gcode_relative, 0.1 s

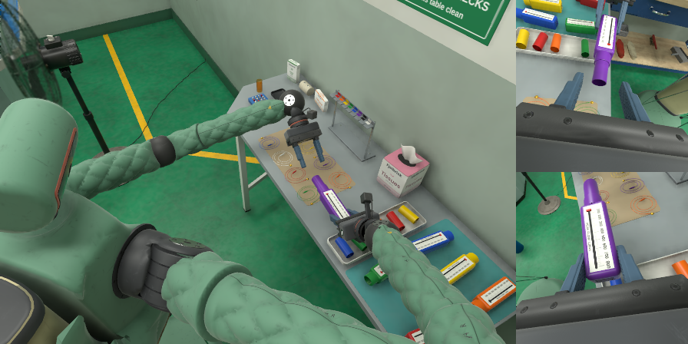R 474 -543 149, 62 50 -60, 63 -78 0, 44. L 626 -417 195, -64 -53 -56, -63 77 0, 56. Camera -162 -522 1016, 63 24 -74, 32 -95 -3

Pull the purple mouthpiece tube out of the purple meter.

T1 G91 G1 X0.0 Y0.0 Z0.0 A0.0 B0.0 C0.0 S34.4
T2 G91 G1 X-5.6 Y-5.1 Z-8.0
